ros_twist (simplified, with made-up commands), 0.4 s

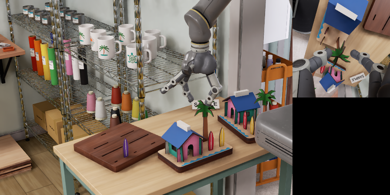R 470 135 198, 5 -2 -100, 89 46 4, 44, tips 0 -35 176, 30 125 157, 0 33 178, -30 125 157. Camera -804 1005 837, 82 -43 -38, -48 -88 -4

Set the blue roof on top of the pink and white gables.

twist: {linear: {x: 0.019, y: -0.051, z: 0.002}, angular: {x: 0.06, y: 0.04, z: -0.69}}
gripper: {position: 0.044}
thumb: {thumb_x: 0.000, thumb_y: 0.000, thumb_z: 0.000}
index: {index_x: 0.000, index_y: 0.000, index_z: 0.000}
middle: {middle_x: 0.000, middle_y: 0.000, middle_z: 0.000}
ring: {ring_x: 0.000, ring_y: 0.000, ring_z: 0.000}
